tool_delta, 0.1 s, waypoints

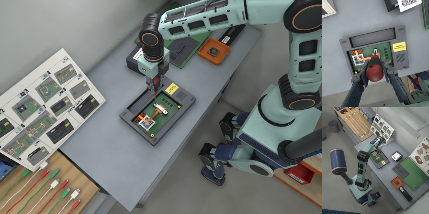R -21 691 440, 0 100 0, 62 0 79, 31. Base. Camera 884, 0 89 45, 100 0 0

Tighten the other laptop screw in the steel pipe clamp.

R501501501500500443470 B500500500
